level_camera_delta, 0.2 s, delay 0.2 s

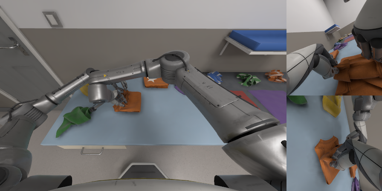R -134 509 376, 52 85 1, -32 19 93, 0, tips 17 44 135, 22 59 135, 8 57 136, -11 51 131. L -137 509 519, 52 85 1, -81 50 -31, 0, tips 16 -36 134, 25 -52 135, 7 -53 137, -11 -52 131. Base. Head 0 48. Camera 1341, 0 75 67, 100 0 0

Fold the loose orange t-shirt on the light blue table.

R526462500500503506500t506542476i499478490m498485493r500500500 L526462499500501506499t506458479i493523488m498514492r500499500
